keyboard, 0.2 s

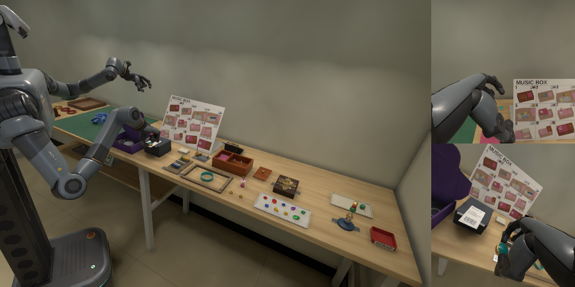R -291 530 978, -2 100 4, 65 -2 76, 12, tips 18 26 108, 25 64 109, 6 45 63, -14 43 57. L -411 349 1368, 59 80 -14, -25 1 -97, 37, tips 17 -10 114, 27 -83 116, 6 -44 74, -13 -40 66. Base. Camera 670, 3 45 89, 100 -7 0

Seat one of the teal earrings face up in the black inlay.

R> x12 B 46 1 3.1
